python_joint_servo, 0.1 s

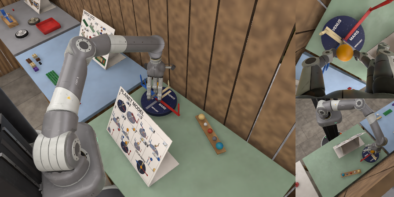R joints -72 74 -55 70 35 79 114, 543 458 909, -3 -5 -100, -52 -85 6, 48, tips 0 -37 175, 30 105 172, 0 35 178, -30 101 174. Torso joints 861. Base. Camera 267 -456 1881, 15 65 -75, 94 -32 -9
arm.servo_j([-1.260, 1.283, -0.955, 1.227, 0.608, 1.386, 1.985])
arm.gripper.move(0.048)
arm.move_thumb(0.000, -0.037, 0.175)
arm.move_index(0.030, 0.105, 0.172)
arm.move_middle(0.000, 0.035, 0.178)
arm.move_ring(-0.030, 0.101, 0.174)
torso.move(0.861)
base.move(0.000, 0.000, 0.000)

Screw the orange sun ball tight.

arm.servo_j([-1.259, 1.281, -0.950, 1.229, 0.605, 1.380, 1.966])
arm.gripper.move(0.055)
arm.move_thumb(0.000, -0.042, 0.175)
arm.move_index(0.030, 0.110, 0.169)
arm.move_middle(0.000, 0.039, 0.178)
arm.move_ring(-0.030, 0.107, 0.171)
